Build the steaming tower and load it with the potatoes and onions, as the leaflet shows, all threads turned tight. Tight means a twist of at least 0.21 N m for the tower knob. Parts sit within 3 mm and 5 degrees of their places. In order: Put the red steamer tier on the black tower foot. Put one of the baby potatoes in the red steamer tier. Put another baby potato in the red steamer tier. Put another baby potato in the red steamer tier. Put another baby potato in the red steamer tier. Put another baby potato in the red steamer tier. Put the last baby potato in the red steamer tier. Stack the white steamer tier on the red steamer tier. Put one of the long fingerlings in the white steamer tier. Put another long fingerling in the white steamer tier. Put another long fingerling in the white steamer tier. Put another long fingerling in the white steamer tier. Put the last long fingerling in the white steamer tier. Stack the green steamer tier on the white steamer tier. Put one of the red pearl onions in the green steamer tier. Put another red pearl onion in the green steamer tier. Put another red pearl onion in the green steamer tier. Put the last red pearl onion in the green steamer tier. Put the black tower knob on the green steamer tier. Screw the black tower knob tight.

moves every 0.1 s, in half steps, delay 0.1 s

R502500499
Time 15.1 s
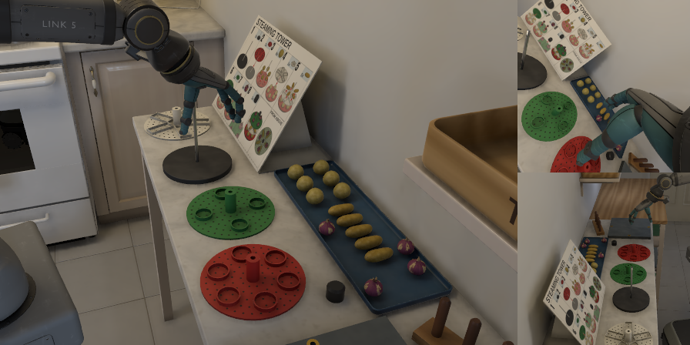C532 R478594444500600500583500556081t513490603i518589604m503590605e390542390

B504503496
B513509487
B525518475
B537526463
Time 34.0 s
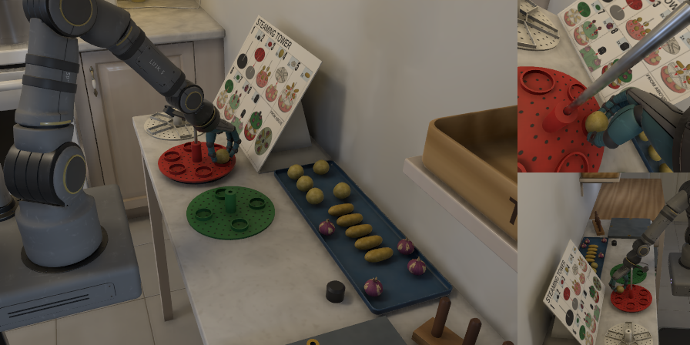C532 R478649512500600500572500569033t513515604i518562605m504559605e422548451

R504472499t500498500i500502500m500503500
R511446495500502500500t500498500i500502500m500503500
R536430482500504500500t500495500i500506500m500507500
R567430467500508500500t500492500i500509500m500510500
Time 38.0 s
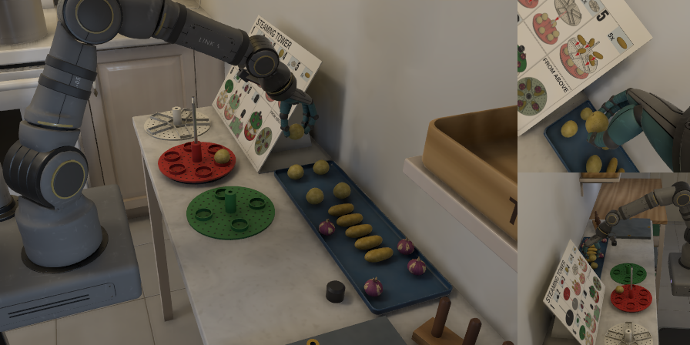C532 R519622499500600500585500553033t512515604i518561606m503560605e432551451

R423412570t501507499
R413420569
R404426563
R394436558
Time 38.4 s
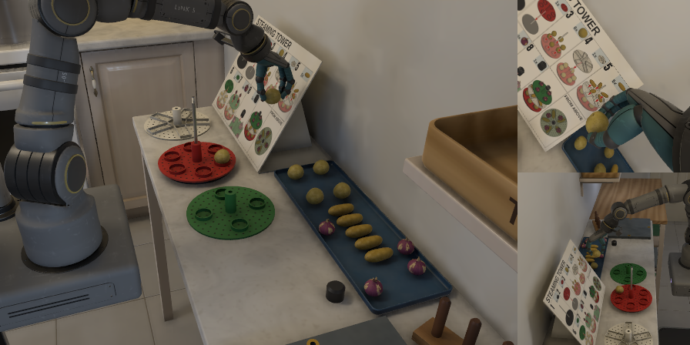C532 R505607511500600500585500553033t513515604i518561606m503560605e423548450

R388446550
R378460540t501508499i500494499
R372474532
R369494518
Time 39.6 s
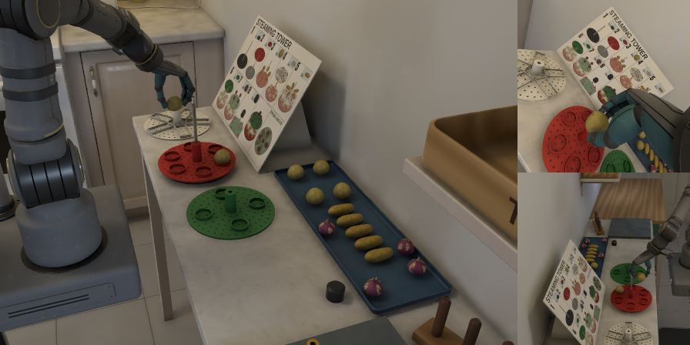C532 R450621519500600500585500553033t513515604i518561606m503560605e415543431

R483628493
R492612494e460516573
R497590497
R501560497
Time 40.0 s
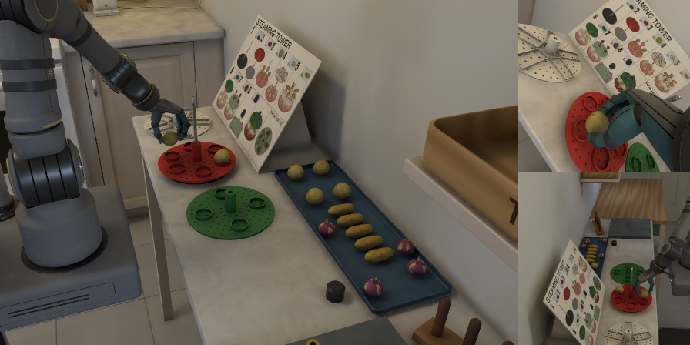C532 R446642518500600500585500553033t513515604i518561606m503560605e410544442

R501538497
R504518499
hold
hold
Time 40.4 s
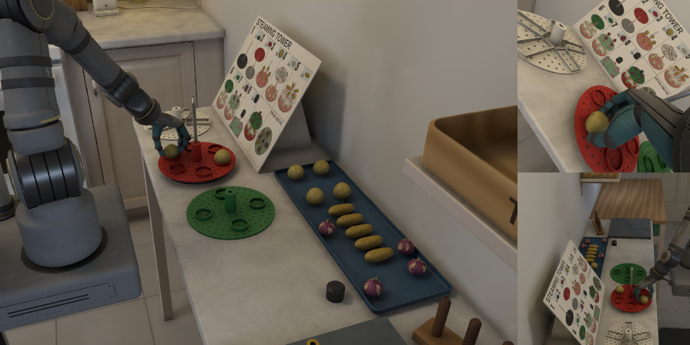C532 R446649518500600500585500553033t513515604i518561606m503560605e406547449

hold
R501498497
hold
Rt500504500i500497500m500499500
R502500499t501500500i500499500m500499500
Rt500499500i500501500m500501500
Rt500498500i500502500m500502500
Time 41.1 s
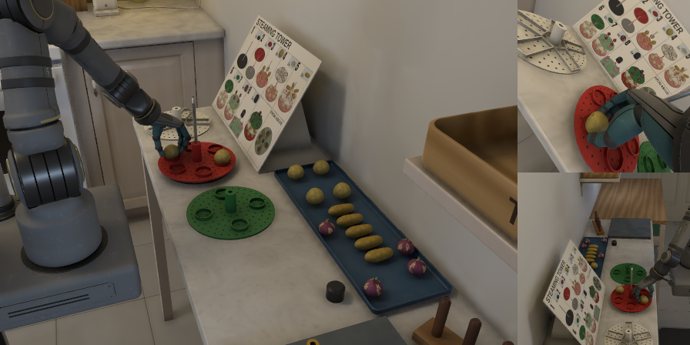C532 R446649518500600500585500553034t513514605i518562606m503560606e406547449

R502484499t500498500i500503500m500503500
R502458499500502500500t500497500i500503500m500504500
R504424499500504500500t500492500i500509500m500510500
R510396499500508500500t500494500m500510500
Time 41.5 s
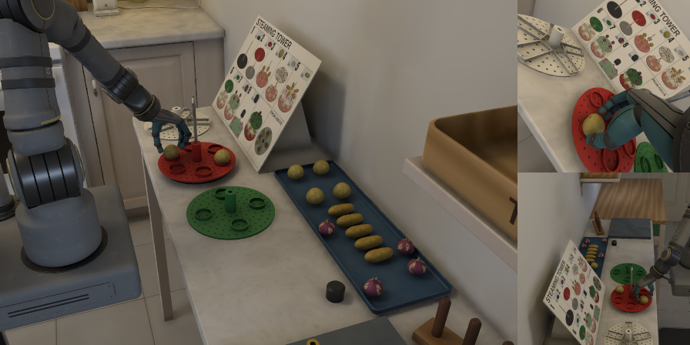C532 R446645518500600500585500552040t513512605i518565606m503563606e407546447

R518378503500512500500
R529372506500516500500
R542374508500518500500
R557382509500518500500
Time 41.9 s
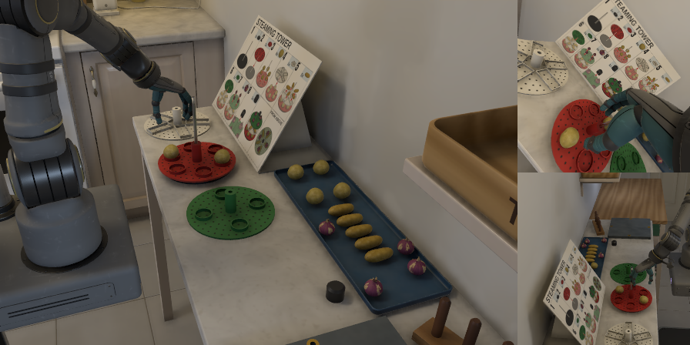C532 R449624519500600500589500546053t513507605i518572606m503572606e413543436

R576394510500518500500
R593410509498520501500
R611428505500520500500
R622448502500520500500
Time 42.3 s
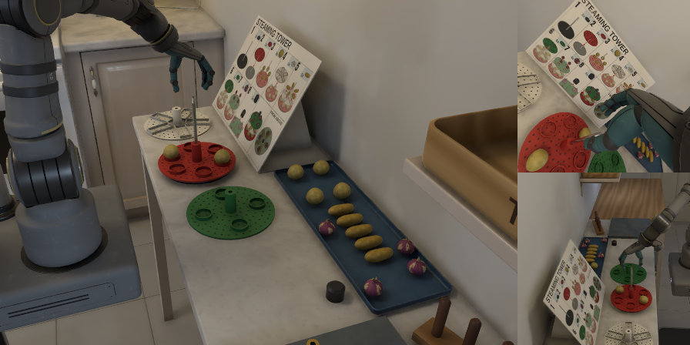C532 R463607520500600500594500535053t513507605i518572606m503572606e414543435

R630470493500520500500
R632488486500520500500
R633504477499518498500e513524567
R631516470501516497500
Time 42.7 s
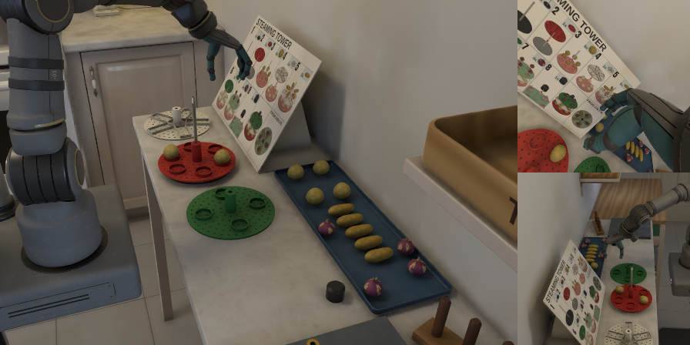C532 R484602519499600500597501524053t513507605i518572606m503572606e415545445

R627526465501514497500
R623534458502514499500
R619542450
R615548445500506500500
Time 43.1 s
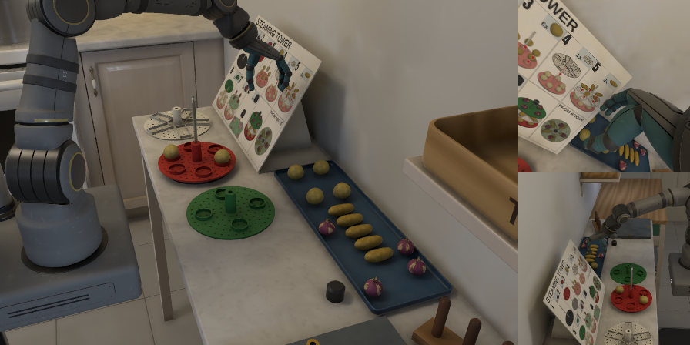C532 R506606513499600500599501515053t513507605i518572606m503572606e420550455

R609554439
R603558434
R596562430
R591566428
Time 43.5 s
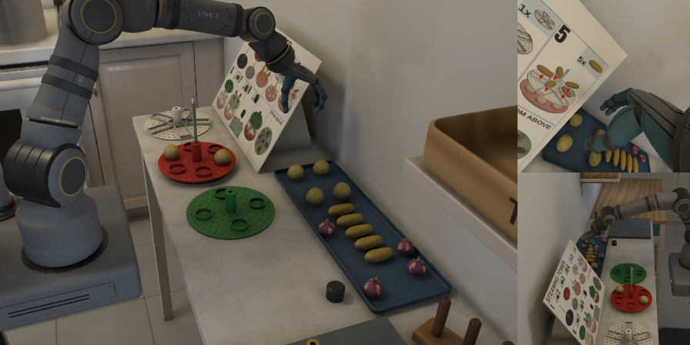C532 R525616503499600499599501514053t513507605i518572606m503572606e430555459

R584572426
R579578425
R569586426
R556592432
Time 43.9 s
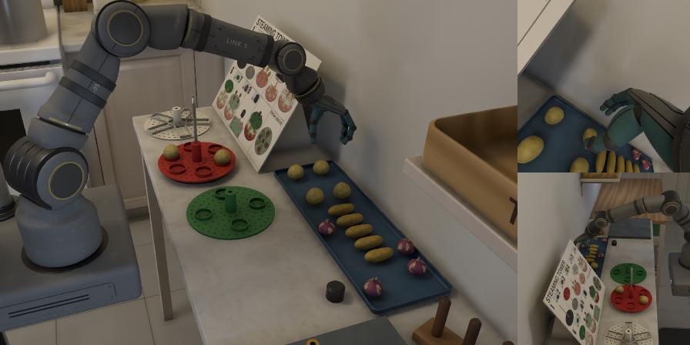C532 R539629490499600500599501514053t513507605i518572606m503572606e442559459

R542586445
R525574465
R513550481
R504528492
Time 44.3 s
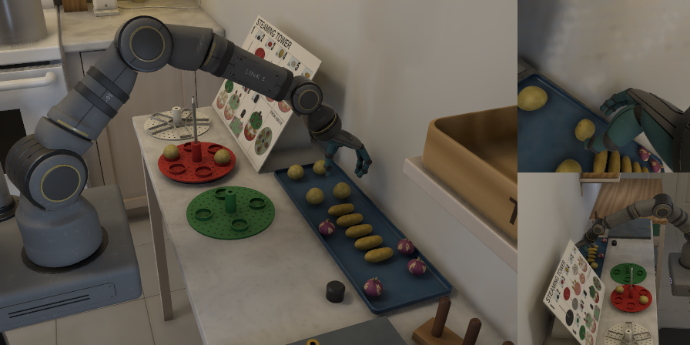C532 R546643481499600500599501514053t513507605i518572606m503572606e451565457

hold
hold
hold
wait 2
Re503496491
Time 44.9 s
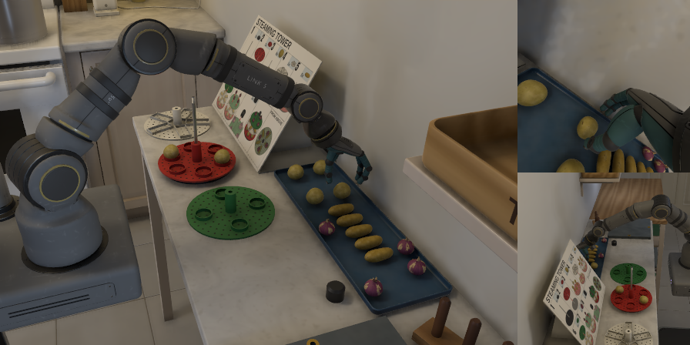C532 R546645481500600500599500514053t513507605i518572606m503572606e452566457

R500504500t500504500i500499500m500496500
R499518498t500505500i500498500m500495500
R499534498t500505500m500495500
R499540498t500504500i500498500m500494500
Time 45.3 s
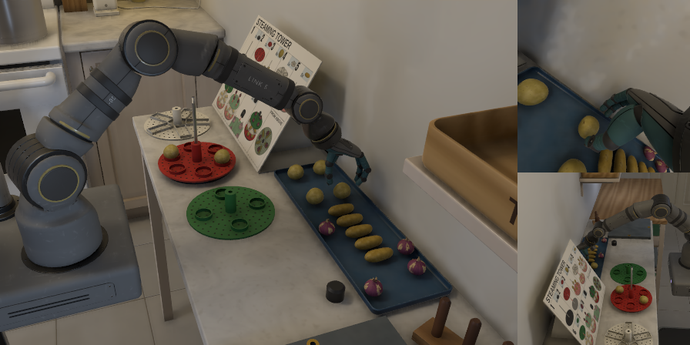C532 R546647481500600500599501514048t513510605i518571606m503569606e453566456

R499534498t500504500i500497500m500494500
R500522500t500504500m500494500
Rt500504500i500496500m500494500
Rt500504500i500495500m500494500
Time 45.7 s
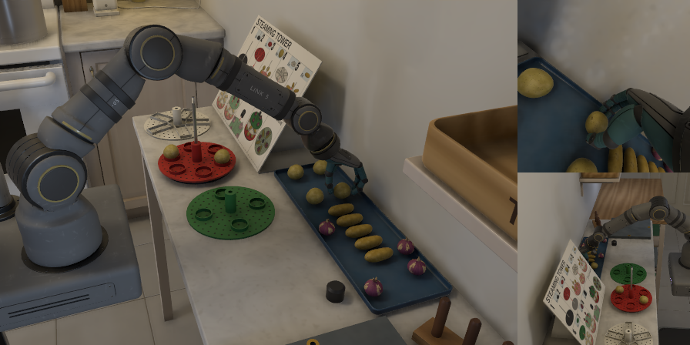C532 R546653481500600500599501514039t513514605i518568606m503562606e454568457

Rt500504500i500494500m500494500
Rt500499499i500493499m500499499
R499498498i500493499
R499494498t500499500i500493500
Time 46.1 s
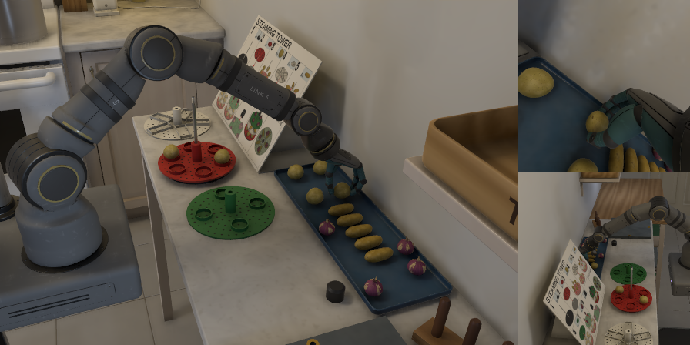C532 R546653481500600500599500514034t513514605i518561606m503559606e454568457

R499484498t500505500i500498500m500497500
R499466498t501510499i500498499m500496499
R492446500502502499500t501508499i500500499m500497500
R471422507502504499500
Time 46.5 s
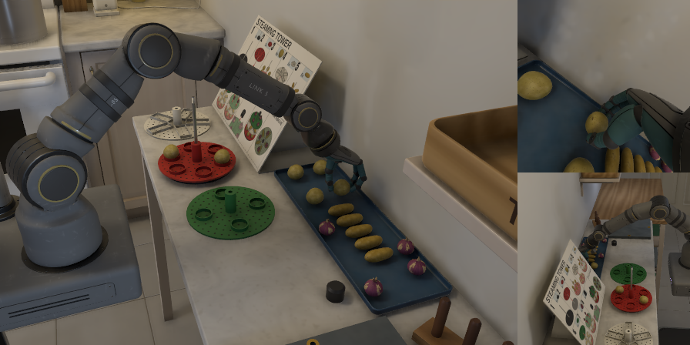C532 R546649481500600500599500514033t513514604i518560605m503558605e454567456

R445412513500506500500i499497499
R416418520500506500500
R396438522498508501500m500496499
R382458526500508500500t500507499i500496499
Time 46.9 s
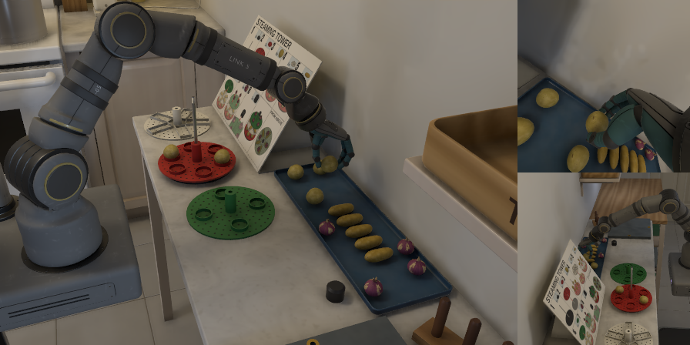C532 R536636484500600500599500511033t513515604i517561605m503559606e444559456

R377472528500510500500i500496500
R375482529501510502500
R374490527499510503500t499508499
R372498527499510503500
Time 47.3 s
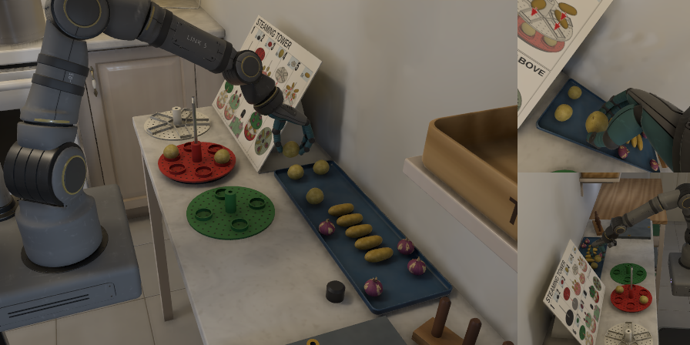C532 R515631489500600501600500505032t513515604i518560605m503558606e426551455

R372504527498510501500
R373510529498510501500
R375516529500510500500e448488468
R377522528500510500500
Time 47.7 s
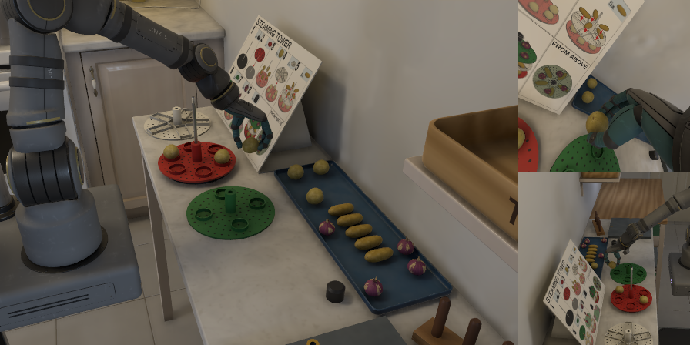C532 R493631494500600500600500499032t512515604i518560606m503558606e413547450

R381532527500508500500
R392546523498508501500
R412560519
R447564510501504502500
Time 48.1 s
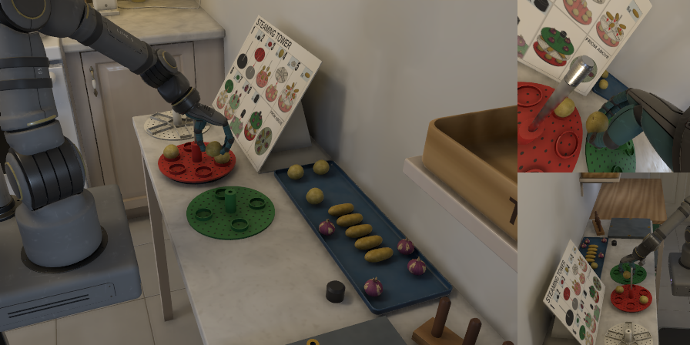C532 R472638499501600500600499494032t512515604i518560606m503558606e405546447

R476560505501502502500
R496546499
R501530497
R501514497
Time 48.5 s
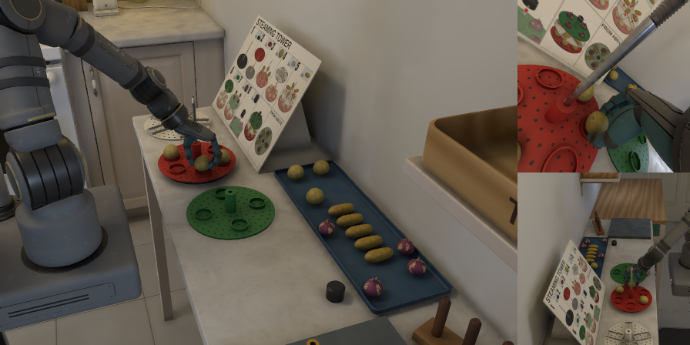C532 R467648500500600500600500493032t512515604i518560606m503558606e399550455

hold
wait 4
R504500499
hold
hold
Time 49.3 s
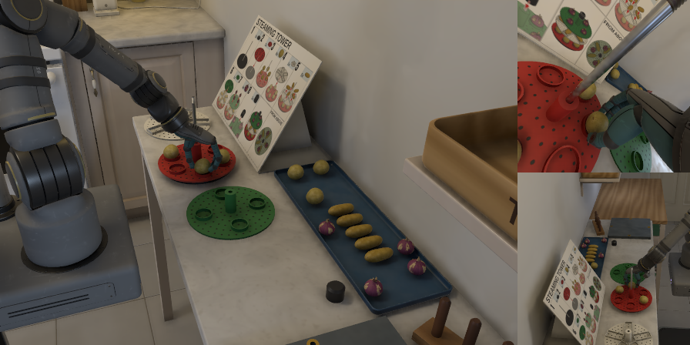C532 R467649500500600500600500493032t512515604i518560606m503558606e399551456

hold
R502500499t500506499m501496498
Rt500503500i500499500m500498500
Rt500499500i500501500m500501500
R502496499
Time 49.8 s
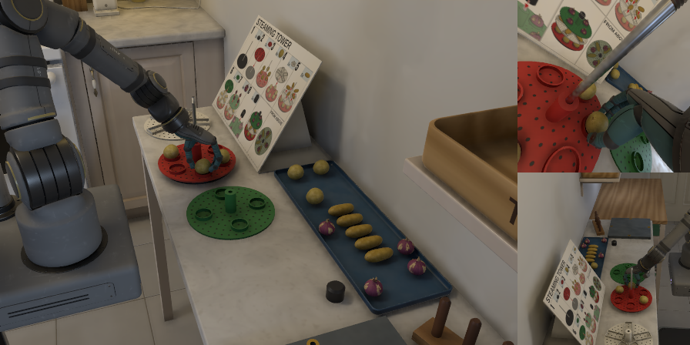C532 R468649500500600500600500493033t512514604i518560606m503558605e399551456

R503472497t500499500i500502500m500502500
R510446491t500498500i500503500m500503500
R536430468t500496500i500504500m500504500
R564434444t500491500i500510500m500512500
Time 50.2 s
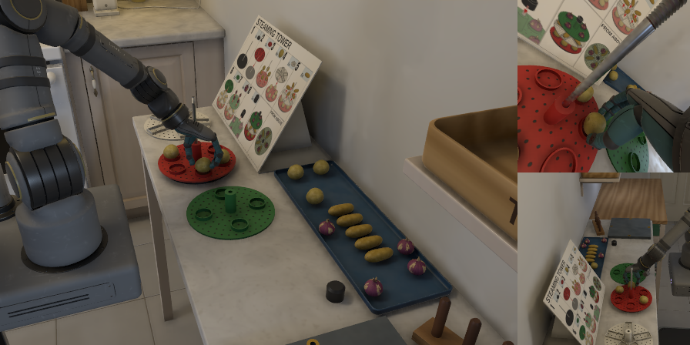C532 R468645500500600500600500493036t512513604i518562606m503561606e400549453

R591450428t500494500
R607468425t500497500
R617480430m500503499
R623488439
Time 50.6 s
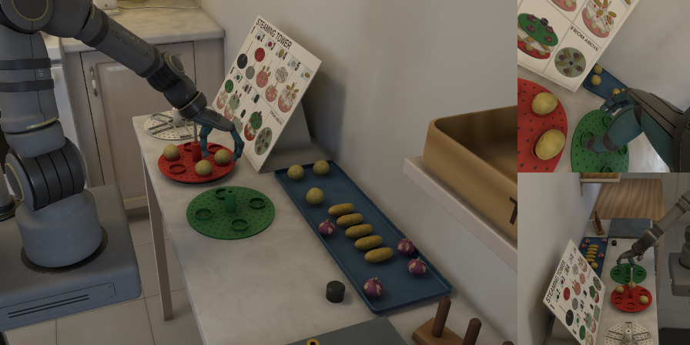C532 R481636489499600500600501493053t512506604i518572606m503571606e409544442

R626496448
R631504455
R633512463
R635518469
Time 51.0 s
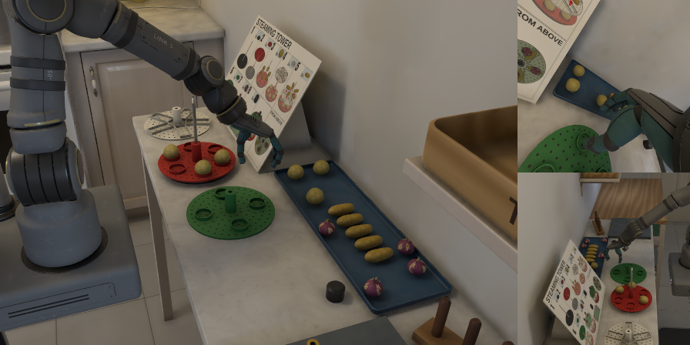C532 R502634480500600500600500493053t512506604i518572606m503572605e417546448

R629532479
R615544487
R584550495
R552548499
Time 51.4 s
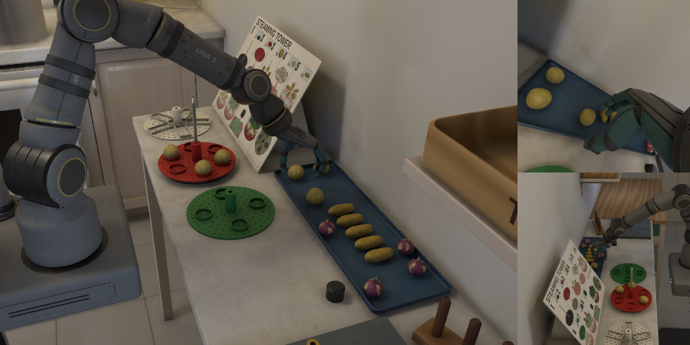C532 R524639476499600499600501493053t512507604i518572606m503572605e433553456

R523532499
hold
hold
hold
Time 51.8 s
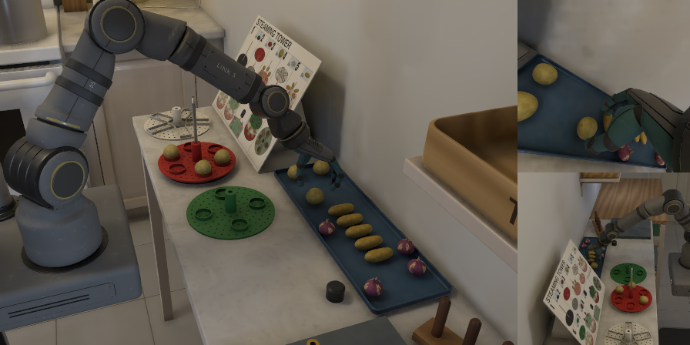C532 R531645475500600500600500493053t512507604i518572606m503572605e439558458

hold
hold
R502516499t500505500i500497500m500495500
R501532497
R501542497t500505500i500496500
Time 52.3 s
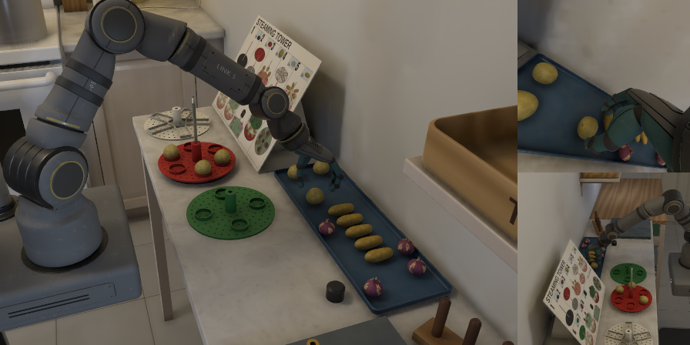C532 R531647475500600500600500493050t512508604i518571606m503570605e439558458

R499538498t500505500i500496500m500495500
R500524500i500496500m500495500
R500512500t500504500i500495500
Rt500504500i500495500m500495500
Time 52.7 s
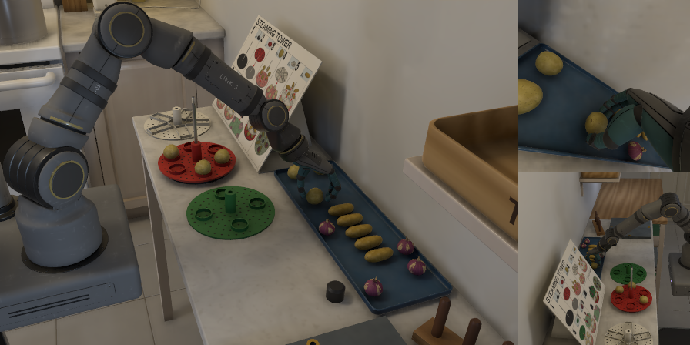C532 R531653475500600500600500493040t512513605i518567606m503564605e441561461

Rt500504500i500494500m500495500
Rt500504500i500494500
Rt500501500i500498500m501500500
R499494498t501506499i500497499m501500500
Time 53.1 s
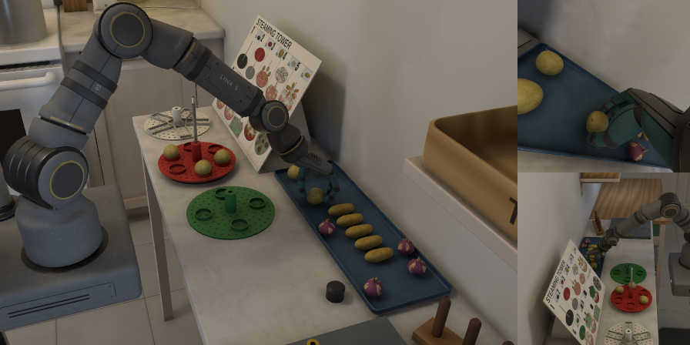C532 R531653475500600500600500493034t512515605i518562606m503561605e442561461

R499488498t501508499i500496499m500499500
R499470498t501509499i500495499m500497500
R496450501t500506499i500496499m500497499
R475426508t500505499
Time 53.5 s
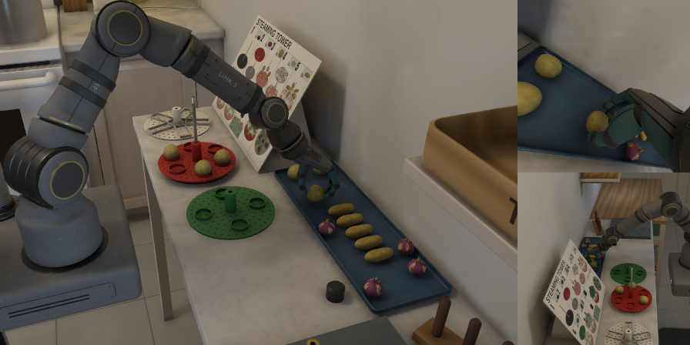C532 R531650475500600500600500493033t513516605i518562606m503561606e441560460

R451412517
R420418527
R399434533t501507499
R384456538t501508499i500496500
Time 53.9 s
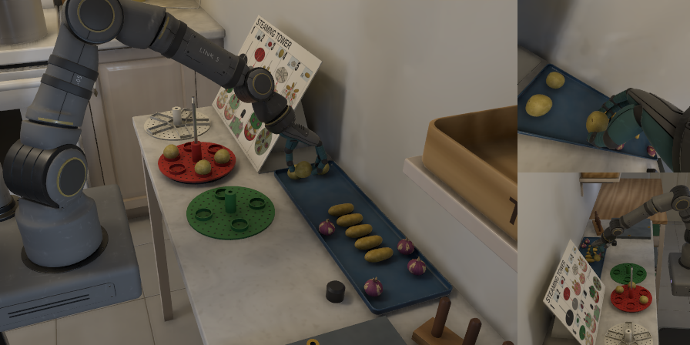C532 R521636479500600500600500493033t513515604i518561605m504561605e431553456

R378470540i500495500
R375482541
R375490541i499495499
R375498541
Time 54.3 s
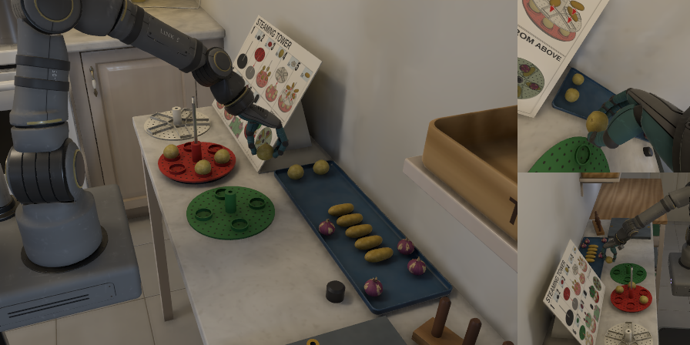C532 R500631486500600500600500493033t513516604i518561606m504561605e417547449

R374504539
R375508541
R375512541
R376520541
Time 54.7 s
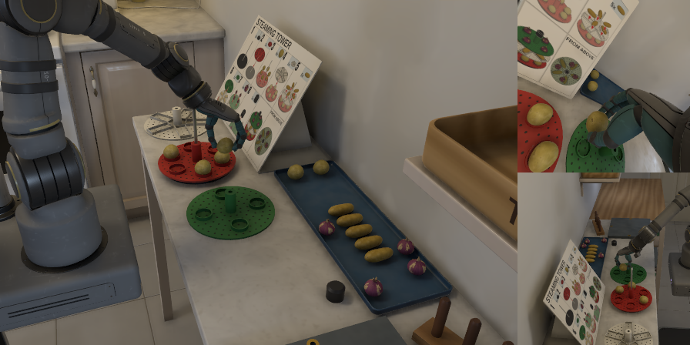C532 R479631493500600500600500493033t513516604i518561606m504561605e412544439

R378528540
R390542536
R405556532t500507499i500496499
R438564522i500495499
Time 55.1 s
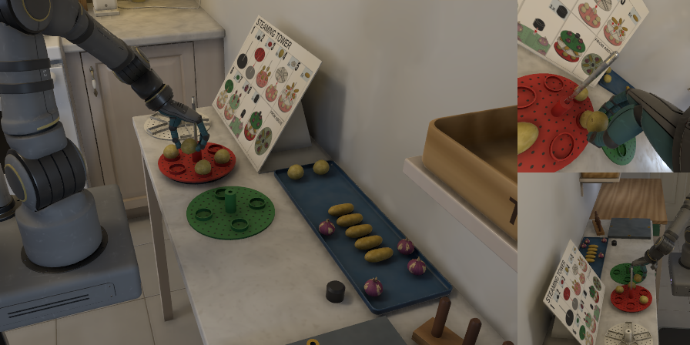C532 R458637501501600500600499493033t513516604i518561606m504561605e409544440

R469564510t501508499
R492550500
R501536497
hold
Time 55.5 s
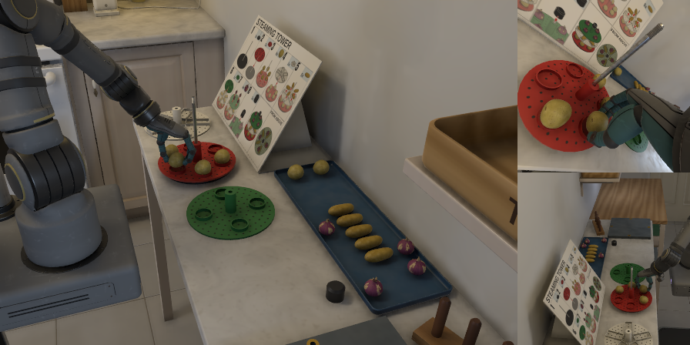C532 R452647503500600500600500493033t513516605i518561605m504561605e399548449

Rt500506500i500496500
hold
Rt500506499
hold
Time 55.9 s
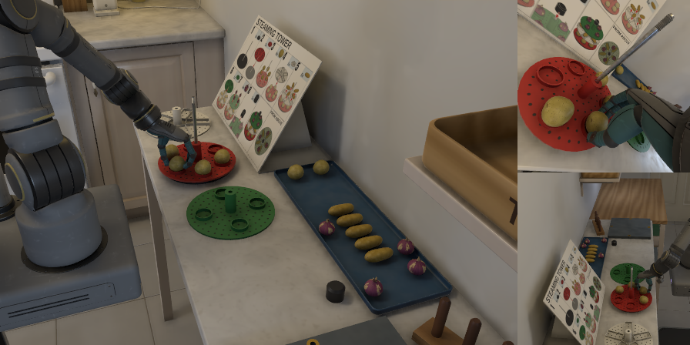C532 R452649503500600500600500493033t513515605i518561606m504561605e398549451

R502500499t500505499i500497499m500499500
Rt500501500i500499500
R502502499t500499500i500501500m500501500
Rt500499500i500501500m500501500
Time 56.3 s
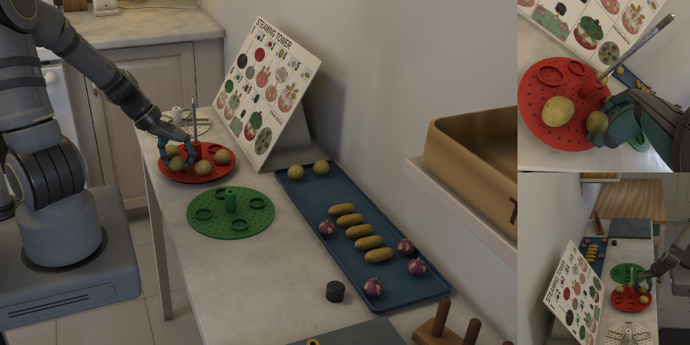C532 R452649503500600500600500493034t513515605i518562606m504561605e398549451

R502496499t500498500i500502500m500502500
R506472498t500497500i500503500m500503500
R514444498t500495500i500507500m500506500
R547430496t500492500i500509500m500509500
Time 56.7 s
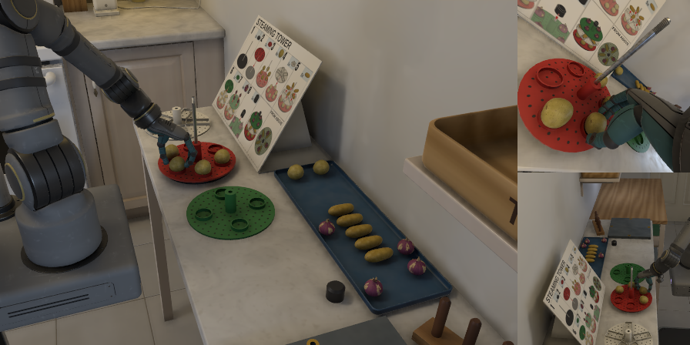C532 R452647503500600500600500493039t513513605i518564606m503564605e399548450

R582432495t500494500
R616450495
R630466495t500499500
R637480495
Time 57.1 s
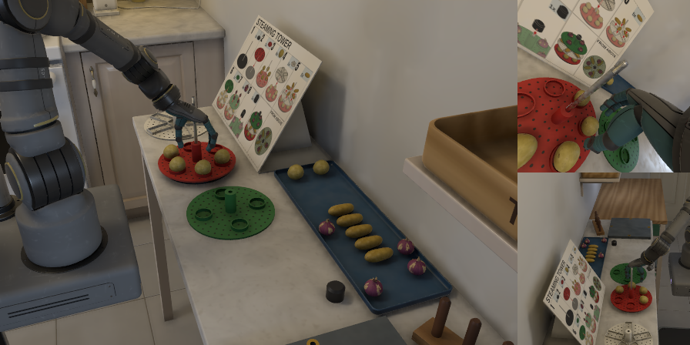C532 R466636502499600500600501493053t512506605i518572606m503571605e406545445

R639488496
R641496496
R641504496
R639512495
